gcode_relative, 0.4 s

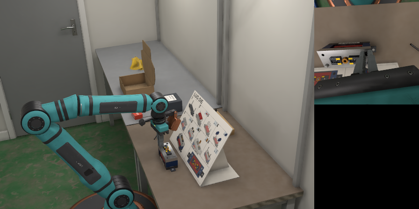R 289 82 75, 0 1 -100, -44 90 1, 8. Base. Camera 360 -1512 1108, -4 89 -46, 100 1 -6

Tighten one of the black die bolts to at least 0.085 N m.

G91 G1 X0.1 Y-0.6 Z0.9 A-0.6 B0.1 C-46.6 S0.2
